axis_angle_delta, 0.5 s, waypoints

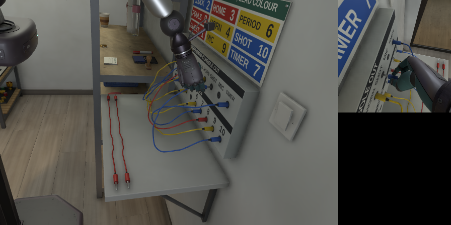R 698 -103 273, 57 40 -72, 0 -87 -49, 1, tips 14 36 124, 16 58 125, 7 45 63, -10 43 56, -22 42 51. Base. Camera 350 -807 607, 28 81 -51, 96 -25 13

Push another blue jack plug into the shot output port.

position: 1.1 0.2 0.2; rotation: 0.03 -0.97 0.23 0.3; gripper: 0.0; thumb: 0.6 3.1 -1.5; index: 0.6 -3.2 -1.7; middle: 0.0 0.0 0.0; ring: 0.0 0.0 0.0; little: 0.1 -0.1 0.1
base: 0.0 0.0 0.0
